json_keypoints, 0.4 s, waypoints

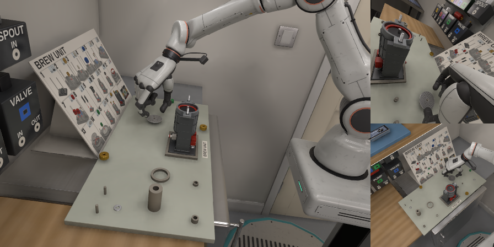R 676 -71 896, -1 1 -100, 55 83 0, 33, tips 22 28 164, 22 104 161, 9 62 105, -14 57 94, -30 55 85. Base. Camera 497 716 1342, 7 -86 -51, -98 -15 12
{"arm": {"points": [676.4, -71.8, 1016.3, 660.7, -93.0, 896.2, 690.3, -48.5, 896.4], "thumb": [22.0, 28.0, 164.1], "index": [22.2, 103.6, 161.4], "middle": [8.9, 61.7, 105.4], "ring": [-13.9, 57.0, 94.0], "little": [-30.4, 55.4, 84.7]}, "base": [0.0, 0.0, 0.000]}

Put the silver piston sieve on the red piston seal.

{"arm": {"points": [676.8, -72.2, 1014.3, 663.3, -92.5, 894.2, 690.9, -51.2, 894.4], "thumb": [23.0, 29.8, 157.9], "index": [22.6, 101.9, 159.0], "middle": [8.9, 62.7, 105.4], "ring": [-14.9, 57.0, 94.0], "little": [-29.4, 55.4, 84.7]}, "base": [0.0, -0.1, 0.000]}
